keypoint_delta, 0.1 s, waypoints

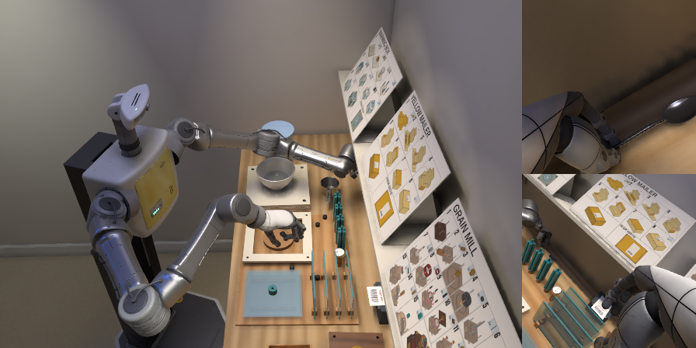R 10 1080 1021, 17 99 4, 95 -17 24, 40, tips 14 23 134, 26 79 135, 7 79 135, -11 44 71. L 390 1416 1555, 0 99 -12, -100 0 0, 2, tips 17 -40 134, 25 -58 136, 7 -59 134, -11 -58 132. Base. Camera 1432, -4 63 78, 100 6 0

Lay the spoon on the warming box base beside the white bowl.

R499500499497500501505498503t500501500i500500500m501499500r500500499 L500500500505500500496500500t501485495i498509497m500501500r500502500 B500500500
